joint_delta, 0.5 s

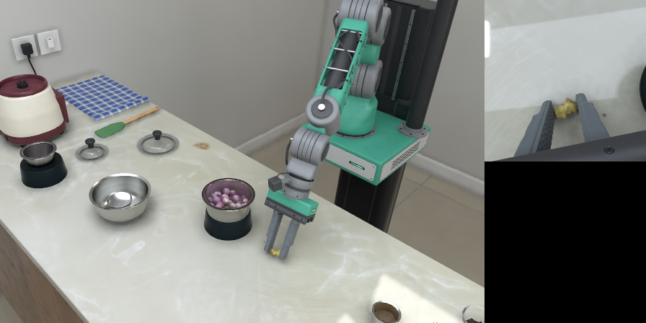R joints -20 1 53 77 6 26 10, 594 159 877, 39 4 -92, 11 -99 0, 31. Torso joints 525. Camera 1229 637 1655, -60 -57 -56, -70 71 3

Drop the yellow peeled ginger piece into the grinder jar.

R500486492505501517498469
